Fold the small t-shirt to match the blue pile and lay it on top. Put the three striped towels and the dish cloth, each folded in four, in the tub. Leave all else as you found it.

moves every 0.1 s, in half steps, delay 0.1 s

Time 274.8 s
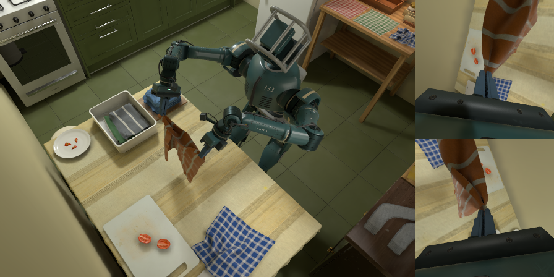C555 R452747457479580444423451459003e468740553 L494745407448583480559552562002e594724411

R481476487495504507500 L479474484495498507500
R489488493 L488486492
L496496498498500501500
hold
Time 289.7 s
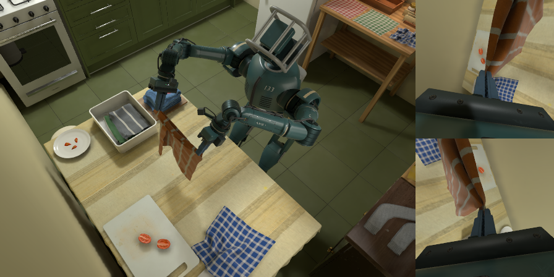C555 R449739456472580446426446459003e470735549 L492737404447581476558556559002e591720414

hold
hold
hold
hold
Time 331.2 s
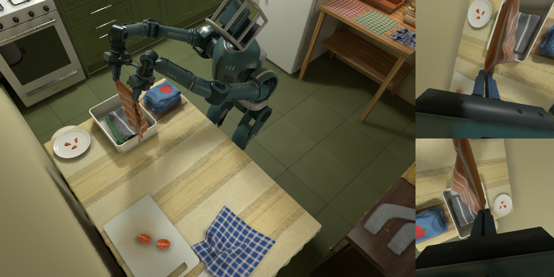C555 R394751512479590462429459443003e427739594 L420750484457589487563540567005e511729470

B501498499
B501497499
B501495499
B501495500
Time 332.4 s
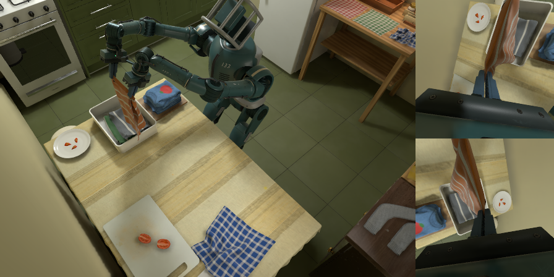C555 R388751517479590463428459443003e422740599 L414750489456589487563540566005e505729475

B502490498
B502489499
B502489499
B503489499
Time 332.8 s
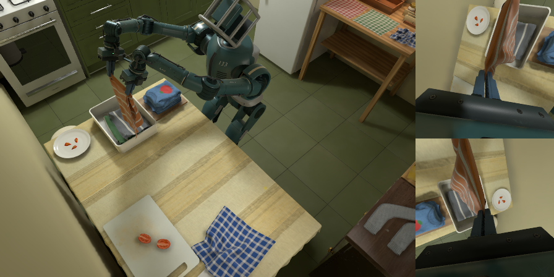C555 R385751520478590463428459444003e419740603 L411750493456589487563540566005e501729478

B503490498
B503490498
B502490499
B502489499
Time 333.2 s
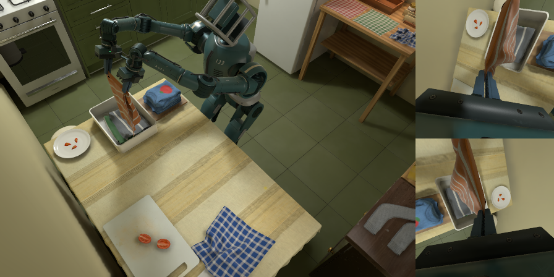C555 R381751525478590463428459444003e416740606 L407750497456589488564540566005e497729481

B502490499
B502490499
B502491499
B502492499
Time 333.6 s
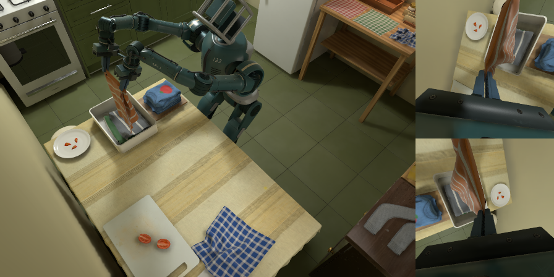C555 R378751528478590463428459444003e413740609 L403750500456589488564540565005e494729484

B502492499
B502492499
B501493499
B501495499
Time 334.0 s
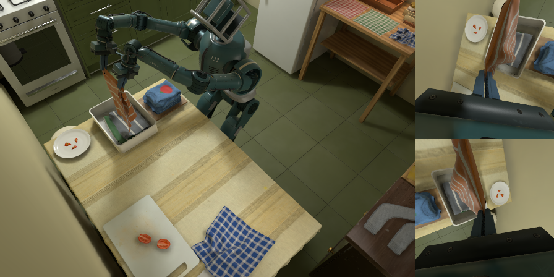C555 R375751531478590463427459444003e410740612 L400750503456589488564540565005e491729487

B501496499
B501496499
B501497500
B501498500
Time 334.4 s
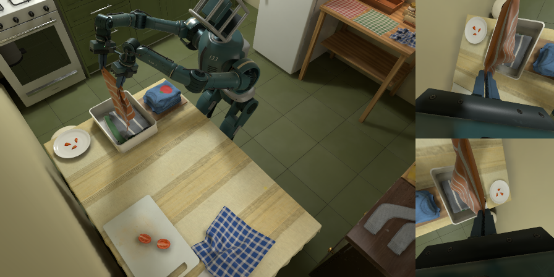C555 R373751533478590463427459445003e409740614 L399750504456589488564540565005e489729488

hold
hold
hold
hold
hold
R500500500
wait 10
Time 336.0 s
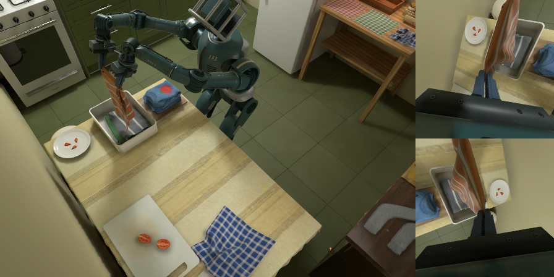C555 R373751533478590463427459445003e408740614 L398750505456589488564540565005e489729489

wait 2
R490500503497500500500 L490500503493500498500
R480502507494502502500 L478502505486500496500
R468506508490502503500 L468504508482500494500
R464508507488502502500 L465506505478500492500
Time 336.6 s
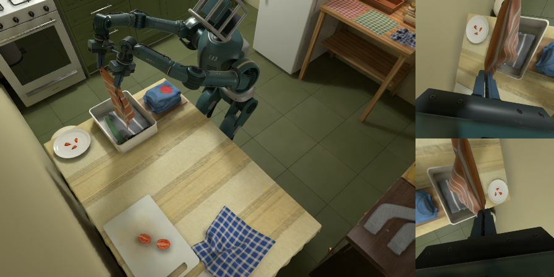C555 R370752534477589461427457446003e408740615 L395750506458589483565543562005e486728493

R463510502488502502500 L464508501475500492500
R465514495488502505500 L468512496474498493500
R469520487487502506500 L470518489473500496500
R471524480485502507500 L471522480474502500500
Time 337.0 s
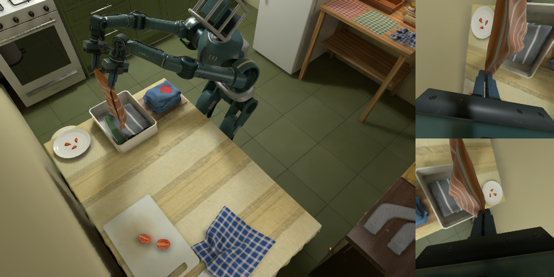C555 R362754534474585453428451451003e407744618 L388753505463587466568550554005e479730510

R472532479485504507500 L471530477476502502500
R475538479486504509500 L472536479478502502500
R477536482488504507500 L476538484483502504500
R482530484489502506500 L482530484487502503500
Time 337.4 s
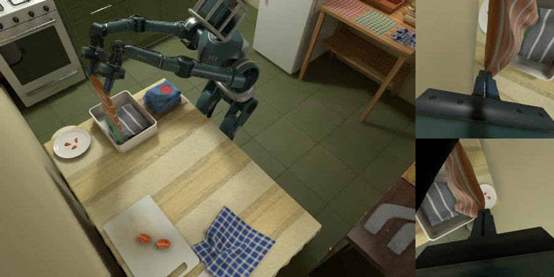C555 R357761530469579447429444458003e406750619 L383759502462581454568558546005e475736518

R487522487493502504500 L487522487491500502500
R491518492494502502500 L491516495493500501500
L496510498
hold
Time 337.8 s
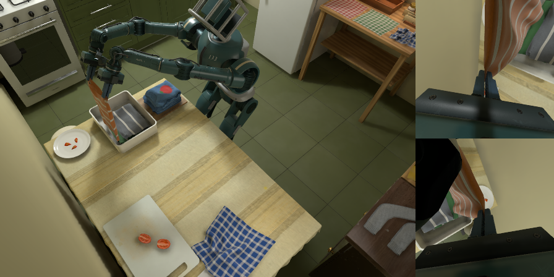C555 R354766527466574442430439463003e405754620 L379765499461576448567562540005e474740518

R502500499
hold
hold
hold
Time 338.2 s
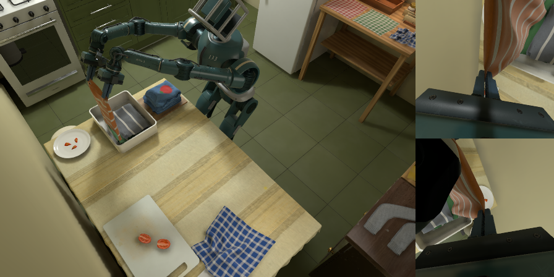C555 R354766527466574442430439463003e405754620 L379765499461576448567562540005e474740518

hold
hold
hold
hold
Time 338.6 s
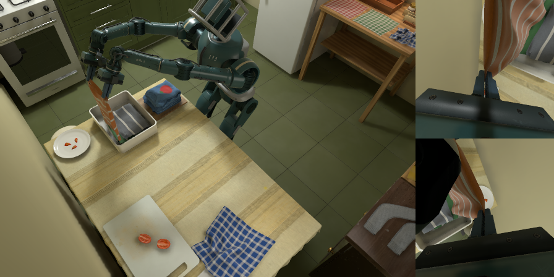C555 R354766527466574442430439463003e405754620 L379765499461576448567562540005e474740518

hold
hold
hold
hold
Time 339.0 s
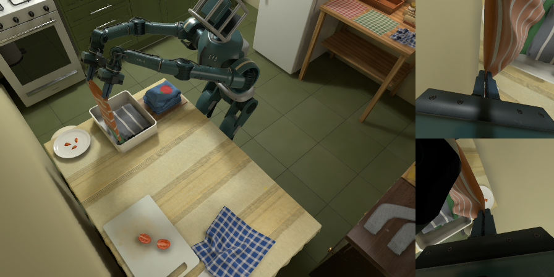C555 R354766527466574442430439463003e405754620 L379765499461576448567562540005e474740518

hold
hold
hold
R496516498 L496516498
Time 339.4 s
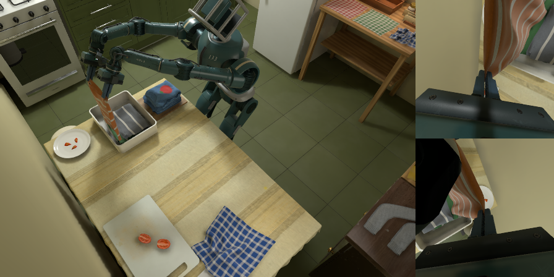C555 R354766527466574442430439463003e405754620 L379765499461576448567562540005e474740518

R496532498 L495534497501500502500
R509542511505498496500e500508518 L508542509506500498500
R529538525511496494500e500506528 L529540523511498494500
R545530538512496490500e501506536 L546532537514498491500
